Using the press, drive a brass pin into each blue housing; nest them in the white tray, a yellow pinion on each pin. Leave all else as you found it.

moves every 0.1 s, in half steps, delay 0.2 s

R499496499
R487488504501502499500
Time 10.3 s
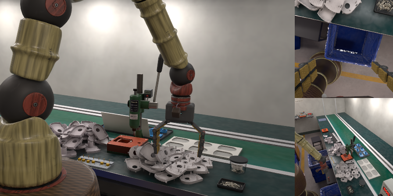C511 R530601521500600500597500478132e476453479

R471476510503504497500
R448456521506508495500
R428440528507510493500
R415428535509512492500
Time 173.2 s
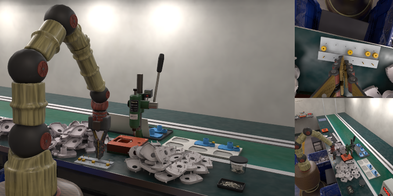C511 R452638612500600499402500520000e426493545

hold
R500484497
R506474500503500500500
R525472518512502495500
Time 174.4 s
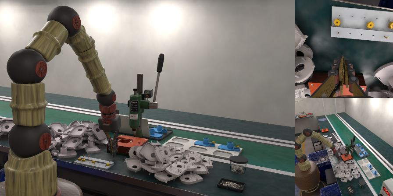C511 R467639624511596524404504528001e429494544

R495512483
R495512480
R495512480
R496512481
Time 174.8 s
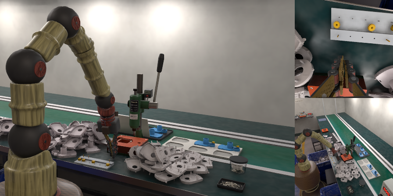C511 R466640622512596525404505528002e429494543

R496510484
R496510484
R496510487499502501500
R496510487
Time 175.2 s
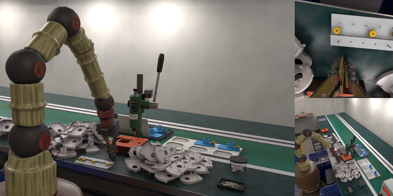C511 R466642620512596525404505528001e429495543

hold
hold
R498492489506500497500
R496476487513500493500
R499470493517500492500
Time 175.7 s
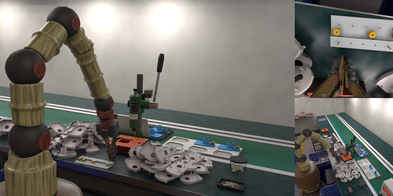C511 R466642620512596525404505529001e428494542

R500476497513500493500
R501486499510500496500
R501488501510500496500
R501486499512500495500
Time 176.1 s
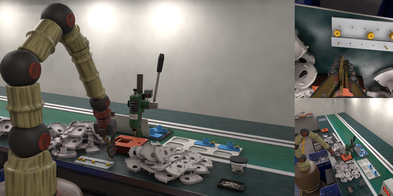C511 R465638618517592535405507529001e425492536

R500486497512500495500
R501484499512500495500
R503484500510500496500
R503488497510500496500
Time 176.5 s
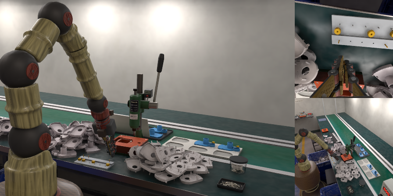C511 R465635619520589542405508530001e424491532

R503486497510500496500
R503486497510500493500
R503488500510500493500
R504492502509502495500
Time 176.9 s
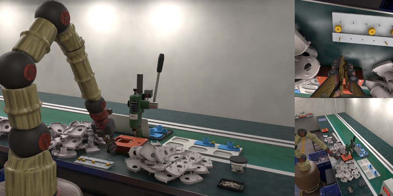C511 R466633619523585547405509530001e423491529

R506492503507502496500
R507492505507500496500
R507492505509500495500
R507492502510500496500
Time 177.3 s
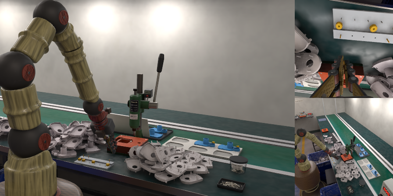C511 R467632619526582552406510532001e422491529

R507494502509500498500
R507494505509500498500
R507494505507502496500
R507494505507502496500
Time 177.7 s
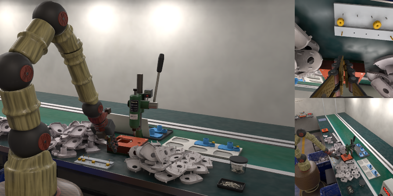C511 R468631620528577557406511532001e422492528

R506492503507500496500
R506492503510500496500
R504492504510500496500
R500492506509500498500
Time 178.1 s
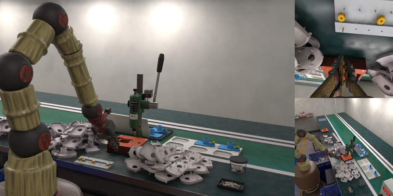C511 R469630622531573561406512533001e422493528

R498490507509500498500
R503492506509502495500
R515492511513506488500
R534482528533508477500
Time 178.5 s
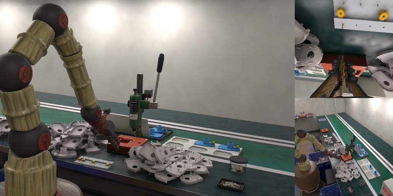C511 R469629623532569565407512534001e422494528

R546476547551508469500
R550480560561508468500
R546492564559506470500
R540504561551504472500
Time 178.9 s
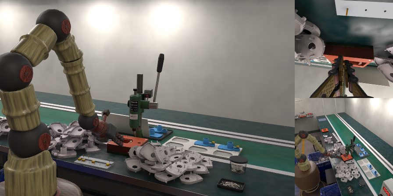C511 R476626630545545577411517542001e426504538

R532510552542502478500
R524510541532500484500
R514508527523498490500
R508504514
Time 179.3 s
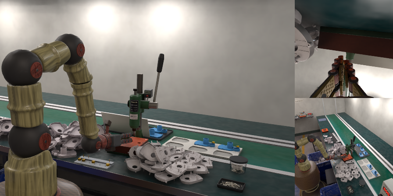C511 R484627643553510584415517550001e434524554

Re475544449
hold
Re470532441
hold
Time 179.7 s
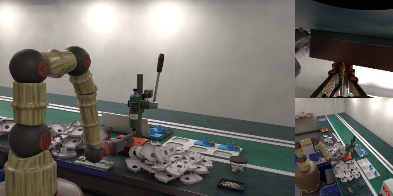C511 R486629645552502585416517551001e435528557

hold
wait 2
R503500500501502499500
R505504506
R507504510
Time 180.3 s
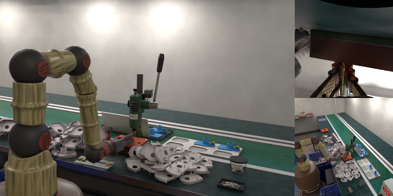C511 R486629646552502585416517551001e435528557

R507500510
R505496506
R503494503
R501494501
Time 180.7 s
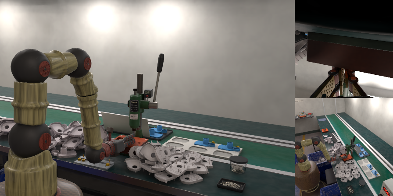C511 R487630648553502585416517552001e436530559

R500492500
R501490499
R500490497
hold
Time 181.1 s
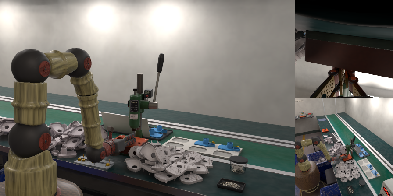C511 R487629648553502585416517552001e436529558

hold
hold
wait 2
R500494497500500500510
R500494497500500500508
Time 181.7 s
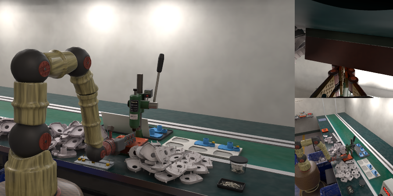C511 R487629648553502585416517552001e436529558

hold
hold
hold
hold
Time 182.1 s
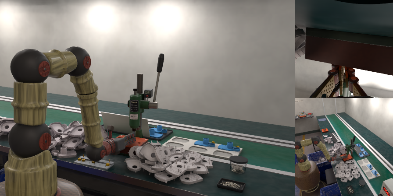C511 R487628648553502585416517552009e435528558

hold
hold
hold
hold
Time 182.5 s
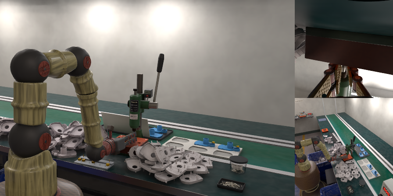C511 R487628648553502585416517552014e436528558

R500496494
R492492483
R480484469497498497530
R460472466481492488500
R446458468464486476500
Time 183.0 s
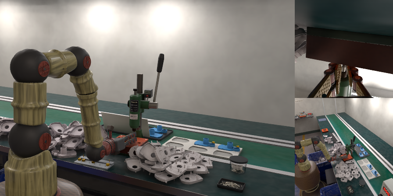C511 R485627646552503585416518551014e435527556

R437448476453482467500
R437448482449478463500
R438448489448474461500
R438448492446470460500
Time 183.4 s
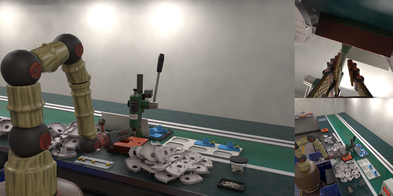C511 R475620641546516587417543536027e427510543

R443448498449466460500
R450448508451464461500
R464452525452462460500
R476452544455462460500
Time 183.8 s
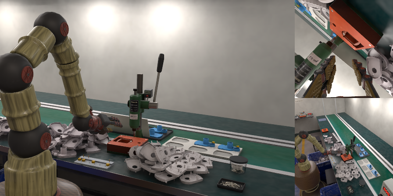C511 R463611640535536586430571499044e419495528

R494458571458464463500
R513460591463468466500
R529468602470474471500
R534472602475478476500
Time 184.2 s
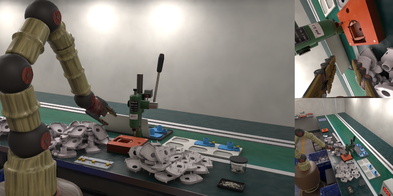C511 R459602651526554580456580460044e418490528

R533476592480480481500
R531476583482482481500
R529478582482480481500
R533476592482478481500
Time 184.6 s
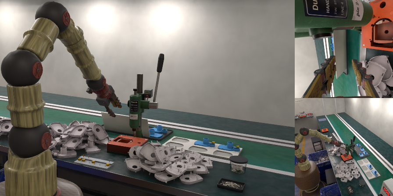C511 R466598672524564573477577440044e423492542

R536476600480476481500
R538478603480474481500
R543480602478474479500
R547488598475474476500
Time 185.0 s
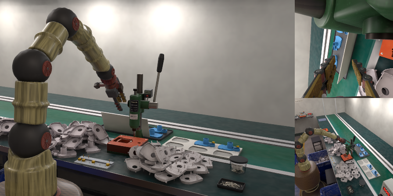C511 R472594691522572566497568427044e428498559

R554500591473472473500
R563516583470472473500
R570536566467474473500
R573556541467478473500
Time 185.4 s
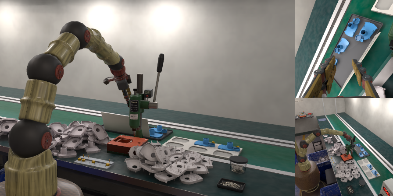C511 R482593712522580555523551417044e436512580

R572570516467482473500
R570578493468486475500
R563582477471490478500
R555582465475494482500
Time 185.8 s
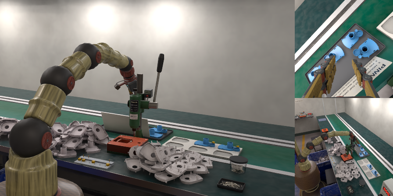C511 R497605720530588538542524413044e442533596

R544568465481498485500
R529548470486500488500
R518528481490500493500
R509512489
